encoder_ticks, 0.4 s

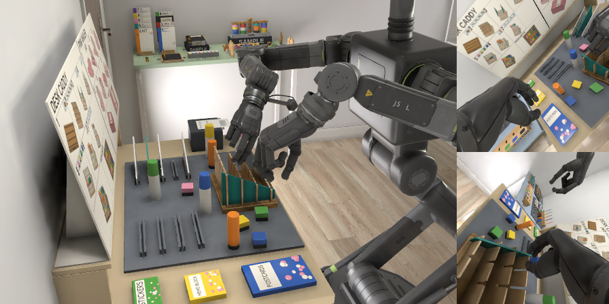R joints 86 24 -83 110 53 -53 8, 476 75 150, 44 4 -90, 19 97 14, 14, tips 15 33 124, 24 62 126, 6 61 126, -10 41 65, -21 39 59. L joints 116 79 -94 116 87 -69 24, 450 340 239, 0 0 -100, -97 25 0, 14, tips 15 -32 125, 23 -62 125, 6 -61 126, -10 -40 66, -21 -39 59. Torso joints 255. Base. Camera 693 1106 676, -17 -88 -44, -98 19 -2
3026,2323,1098,3296,2655,1441,2138,14,15,33,124,24,62,126,6,61,126,-10,41,65,-21,39,59,3369,2950,973,3362,3033,1261,2320,14,15,-32,125,23,-62,125,6,-61,126,-10,-40,66,-21,-39,59,255,0,0,2048

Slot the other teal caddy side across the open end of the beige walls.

3027,2348,1117,3248,2582,1351,2255,14,15,33,124,24,62,126,6,61,126,-10,40,66,-21,40,59,3369,2950,973,3362,3034,1261,2319,14,15,-32,125,23,-62,125,6,-61,126,-10,-40,66,-21,-40,59,255,0,0,2048
